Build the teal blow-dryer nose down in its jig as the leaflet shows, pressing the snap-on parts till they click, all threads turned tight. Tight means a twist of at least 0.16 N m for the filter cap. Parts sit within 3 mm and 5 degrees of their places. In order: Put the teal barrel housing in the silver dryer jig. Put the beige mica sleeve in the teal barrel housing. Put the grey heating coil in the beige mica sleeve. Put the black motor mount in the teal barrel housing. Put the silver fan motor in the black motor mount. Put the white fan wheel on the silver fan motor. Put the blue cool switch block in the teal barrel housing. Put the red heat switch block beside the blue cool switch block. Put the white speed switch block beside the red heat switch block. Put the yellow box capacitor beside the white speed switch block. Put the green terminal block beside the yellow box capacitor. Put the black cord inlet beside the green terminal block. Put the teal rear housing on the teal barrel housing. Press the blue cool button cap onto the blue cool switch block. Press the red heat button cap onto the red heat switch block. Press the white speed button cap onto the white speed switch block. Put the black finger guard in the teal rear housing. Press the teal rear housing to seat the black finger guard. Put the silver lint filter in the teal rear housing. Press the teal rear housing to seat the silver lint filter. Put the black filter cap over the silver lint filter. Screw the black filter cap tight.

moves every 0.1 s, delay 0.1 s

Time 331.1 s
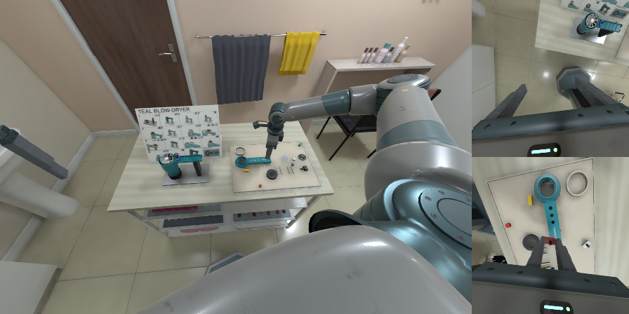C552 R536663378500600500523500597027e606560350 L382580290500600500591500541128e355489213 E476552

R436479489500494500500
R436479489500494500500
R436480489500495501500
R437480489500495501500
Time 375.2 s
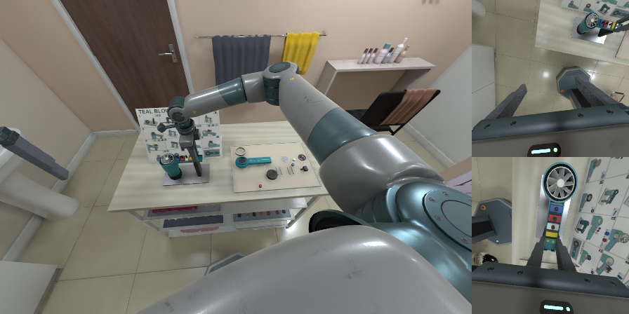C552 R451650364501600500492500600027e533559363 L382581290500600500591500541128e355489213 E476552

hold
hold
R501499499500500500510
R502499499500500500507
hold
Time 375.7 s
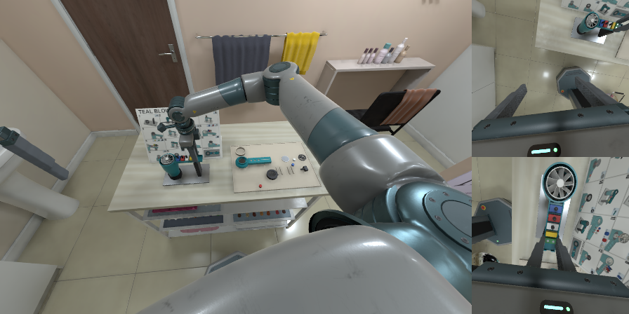C552 R451650364501600500492500600037e533559363 L382581290500600500591500541128e355489213 E476552

hold
hold
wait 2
R501492499
R502485499500501501500
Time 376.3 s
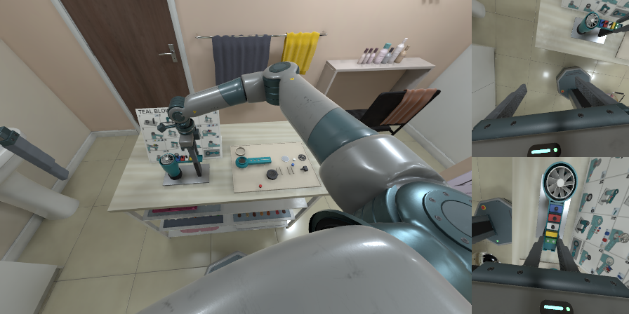C552 R451649364501600500492500600034e533559363 L382581290500600500591500541128e355489213 E476552

R505478500500503501500
R512476500500507500506
R528483501500516500500
R546493501500526500500
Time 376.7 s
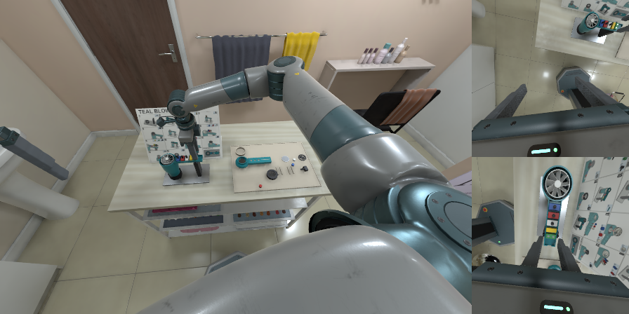C552 R454642364500600500500500600040e537554364 L382581290500600500591500541128e355489213 E476552

R560505502500535500500
R567511503500539500500
R570515503499541500500
R570516502499541500500e563507495
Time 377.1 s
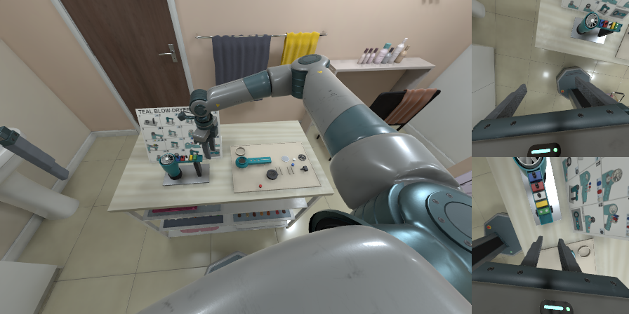C552 R475645365500600500542500591040e558556365 L382581290500600500591500541128e355489213 E476552

R570517502499542500500e564507491
R570517502500542499500e563508488
R570517502500542500500e561507485
R570517502500541500500e561510481
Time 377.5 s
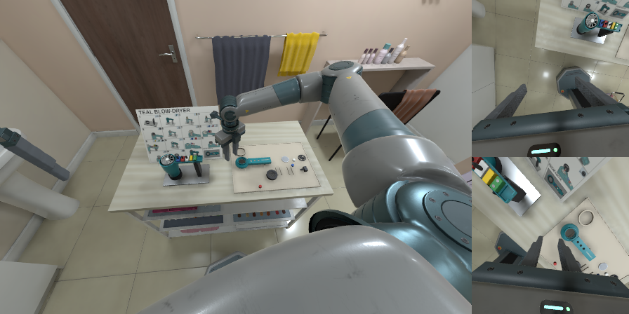C552 R499651366500600500580500559040e580558361 L382581290500600500591500541128e355489213 E476552

R570516502500541500500e559508478
R570516502500542499500
R570517502500542499500
R569517502500542500500
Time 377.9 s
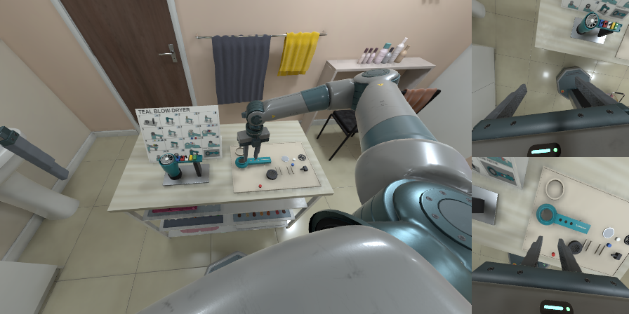C552 R523657367500600500599500514040e601561352 L382581290500600500591500541128e354489213 E476552

R569516503500541500500
R569516503500541500500e547501467
R569516503500541499500
R569516502500542500500
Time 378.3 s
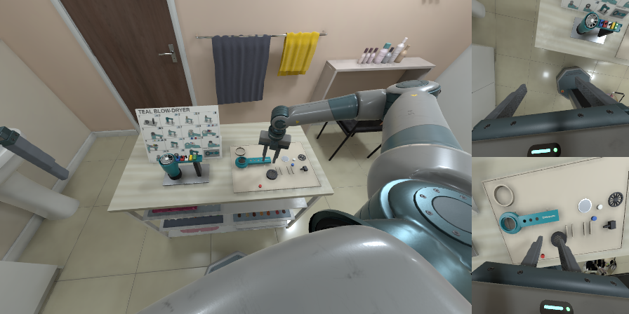C552 R546663369500600500594500465040e619562340 L382581290500600500591500541128e354489213 E476552

R569516502500542500500
R569516502500541500500
R569516503500541499500
R569516502500541499500
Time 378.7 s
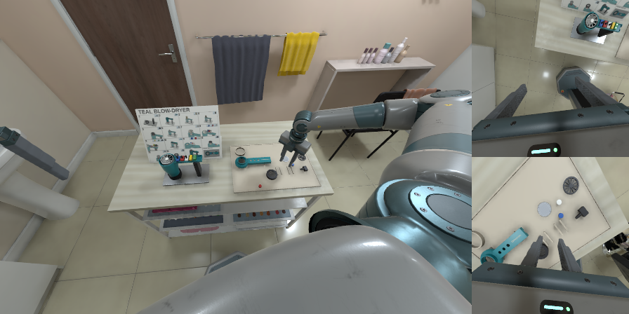C552 R570669370499600500565500424040e632561328 L382581290500600500591500541128e354489213 E476552

R565515502500539500500
R559514502500536500500
R546510501500527500500
R532507501500519499500
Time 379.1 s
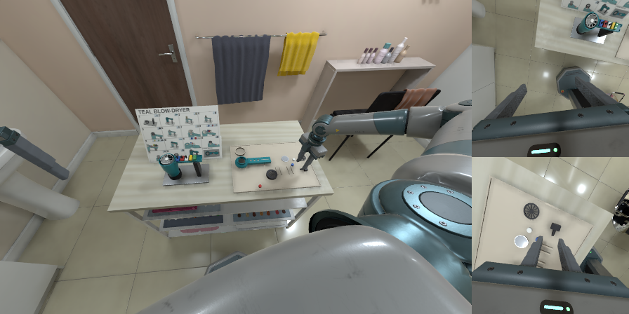C552 R590674371499600499527499404040e639560319 L382581290500600500591500541128e354489213 E476552

R517503500501510499500
hold
hold
hold
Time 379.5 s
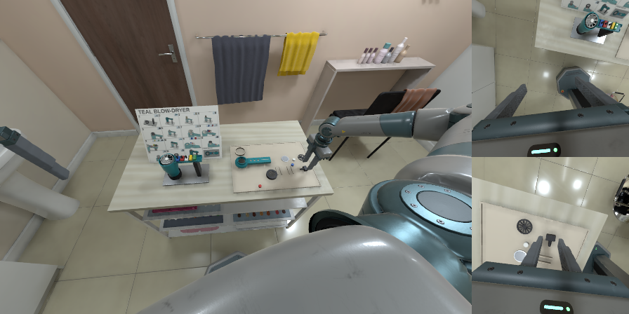C552 R595676371500600500518500402040e640560317 L382581291500600500591500541128e354489213 E476552

hold
hold
hold
R498498499
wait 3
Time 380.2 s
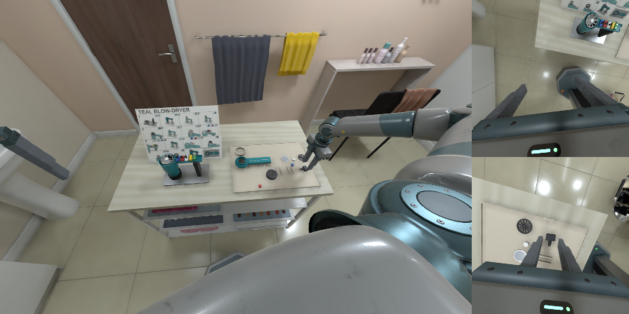C552 R595675371500600500519500402040e640560317 L382581290500600500591500541128e354489213 E476552

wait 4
R500502498
R500507498
R500513498
R500517499
